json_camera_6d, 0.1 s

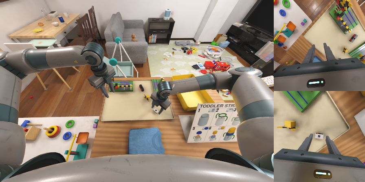R 152 144 707, 0 60 80, 68 59 -44, 59. L -168 12 563, 0 60 80, 56 -66 49, 39. Camera 697, 0 -60 -80
{"right": {"position": [0.152, 0.144, 0.707], "rotation": [0.737, -0.540, 0.406, 0.676, 0.590, -0.442], "gripper": 0.059}, "left": {"position": [-0.168, 0.012, 0.563], "rotation": [-0.826, -0.450, 0.339, 0.563, -0.662, 0.494], "gripper": 0.039}}

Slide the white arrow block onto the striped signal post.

{"right": {"position": [0.153, 0.153, 0.721], "rotation": [0.737, -0.535, 0.413, 0.676, 0.588, -0.445], "gripper": 0.055}, "left": {"position": [-0.168, 0.012, 0.563], "rotation": [-0.826, -0.450, 0.339, 0.563, -0.662, 0.494], "gripper": 0.039}}
